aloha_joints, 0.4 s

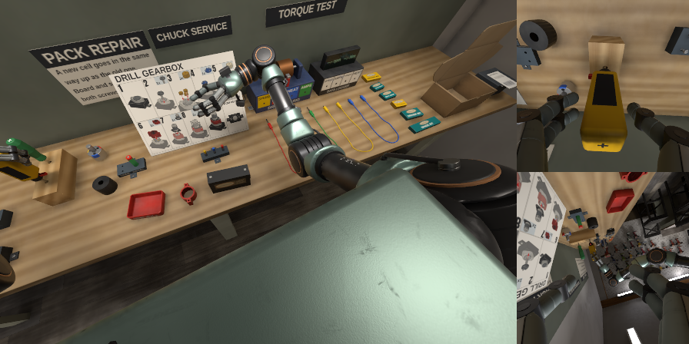R joints 42 8 68 83 -99 -149, 610 -72 252, -2 97 -26, -97 4 23, 70, tips 0 -44 146, 12 42 147, -12 42 147. L joints 53 29 57 26 -92 -110, 690 480 188, 37 -3 -93, 9 100 0, 63, tips 0 41 146, 12 -39 146, -12 -39 146. Torso joints 765. Base. Camera 114 -29 649, 44 -22 -87, -45 -89 0
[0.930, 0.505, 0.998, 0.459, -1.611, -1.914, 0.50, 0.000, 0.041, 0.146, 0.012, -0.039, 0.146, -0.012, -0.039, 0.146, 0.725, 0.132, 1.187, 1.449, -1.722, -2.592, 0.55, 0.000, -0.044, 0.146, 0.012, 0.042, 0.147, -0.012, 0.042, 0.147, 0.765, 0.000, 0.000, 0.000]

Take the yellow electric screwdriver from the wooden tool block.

[0.930, 0.505, 0.998, 0.459, -1.611, -1.914, 0.22, 0.000, 0.018, 0.142, 0.012, -0.021, 0.145, -0.012, -0.021, 0.145, 0.725, 0.132, 1.187, 1.449, -1.722, -2.592, 0.62, 0.000, -0.048, 0.146, 0.012, 0.047, 0.147, -0.012, 0.047, 0.147, 0.765, 0.000, 0.000, 0.000]
